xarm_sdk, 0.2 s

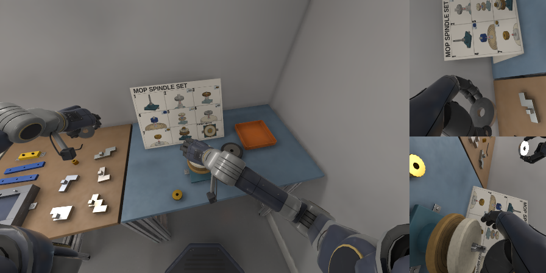R 458 11 135, 65 -21 -73, 29 96 -2, 96, tips 15 -23 117, 21 117 118, 4 118 118, -13 118 115, -28 114 95. L 494 437 232, 31 54 -78, -82 57 7, 48, tips 15 -16 125, 23 -79 126, 6 -78 125, -10 -43 56, -22 -42 51. Base. Head 0 49. Camera 111 2 636, 66 0 -75, 0 -100 0
right.set_servo_cartesian([458.5, 10.9, 135.5, -178.4, 43.4, 164.3])
right.set_gripper_position(850)
right.move_thumb(15.0, -23.5, 117.0)
right.move_index(20.9, 116.8, 117.6)
right.move_middle(4.2, 117.7, 118.4)
right.move_ring(-12.6, 117.9, 115.0)
right.move_little(-27.8, 113.9, 95.2)
left.set_servo_cartesian([494.2, 437.0, 231.7, 174.8, 38.0, -128.4])
left.set_gripper_position(425)
left.move_thumb(15.4, -15.9, 124.7)
left.move_index(23.5, -79.3, 125.6)
left.move_middle(6.0, -78.4, 124.9)
left.move_ring(-10.5, -42.7, 56.1)
left.move_little(-21.8, -42.1, 50.8)
base.move(0.0, 0.0, 0.0)
head.move(-0.1, 48.8)

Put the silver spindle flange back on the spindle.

right.set_servo_cartesian([458.7, 9.8, 168.5, -178.3, 43.3, 164.4])
right.move_thumb(15.0, -23.4, 117.0)
right.move_index(20.7, 117.6, 117.5)
right.move_middle(4.3, 116.9, 118.9)
right.move_ring(-12.5, 117.0, 115.5)
right.move_little(-27.8, 114.4, 94.8)
left.set_servo_cartesian([494.2, 437.1, 232.0, 174.8, 38.0, -128.4])
left.set_gripper_position(292)
left.move_thumb(15.6, -37.8, 120.7)
left.move_index(22.4, -69.4, 124.5)
left.move_middle(5.9, -66.7, 122.0)
left.move_ring(-10.7, -43.0, 56.0)
left.move_little(-21.2, -41.3, 51.0)
head.move(-0.1, 48.7)
